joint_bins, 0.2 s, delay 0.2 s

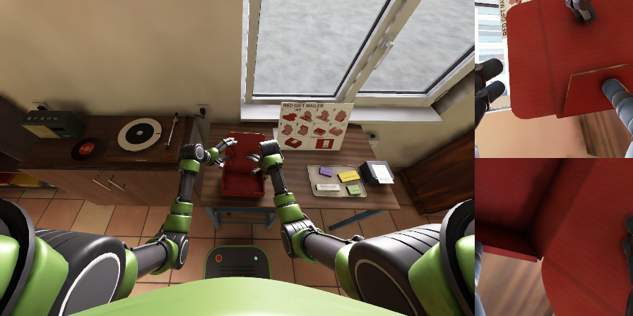R joints -12 9 90 -5 -109 -24, 552 -104 122, 40 28 -87, 72 50 48, 126, tips 0 -79 144, 12 74 147, -12 75 147. L joints -6 4 99 21 -82 -44, 601 37 224, 59 -73 -35, -22 27 -94, 95, tips 0 57 146, 12 -55 147, -12 -55 147. Torso joints 714. Base. Head 0 58. Camera 100 2 946, 53 0 -85, 0 -100 0

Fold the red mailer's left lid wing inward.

128 128 128 128 128 128 255 128 130 129 128 128 128 128 127 128 128 128 128 128 128 128 192 128 128 128 128 128 128 128 128 128 128 128 128 128 128 128
